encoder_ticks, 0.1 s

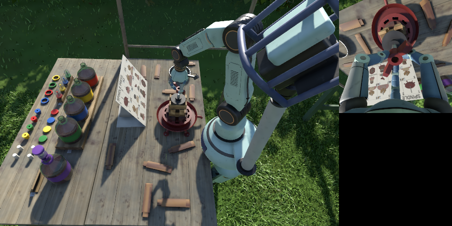R joints 43 0 132 5 44 -90, 233 -219 305, -1 -1 -100, 72 69 -1, 26, tips 0 -23 145, 18 11 145, -17 10 145. Torso joints 300. Base. Camera 290 618 1165, -1 -61 -79, -100 -2 3
2535,2044,3546,2105,2554,1023,26,0,-23,145,18,11,145,-17,10,145,300,0,0,2048

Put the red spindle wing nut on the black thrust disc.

2549,2058,3557,2124,2528,1027,11,0,-1,134,-6,-8,128,6,-3,130,300,0,0,2048
